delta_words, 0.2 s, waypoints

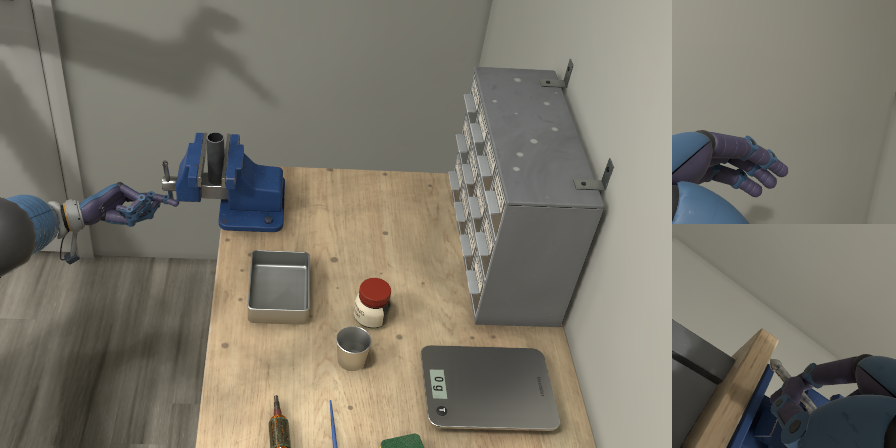R -275 1208 1302, 96 6 -28, 29 -21 93, 0, tips 35 89 107, 28 101 146, 5 31 68, -9 28 61. L -518 786 1516, 86 51 5, -11 28 -95, 116, tips 15 27 139, 23 -111 142, 6 -111 142, -11 -112 137. Camera 1204, 5 68 74, 100 -7 0

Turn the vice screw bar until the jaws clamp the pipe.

R up 26 away 32 tipaway 0t500500500i504508499m500500500r500500500 L left 1 tipaway 0
